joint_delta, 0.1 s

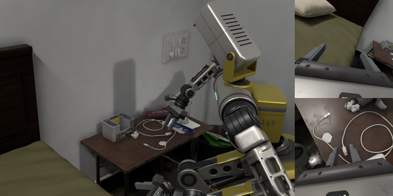R joints 52 104 -97 124 73 -20 170, 289 -389 53, 42 23 -88, 55 -84 4, 35. L joints -40 37 42 126 93 -42 143, 379 377 204, 88 -36 -32, -36 -93 6, 110. Torso joints 67. Camera 269 1211 894, 8 -92 -39, -99 -10 4

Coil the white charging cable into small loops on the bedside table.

R556494436490492513527500 L500499499499500500499500
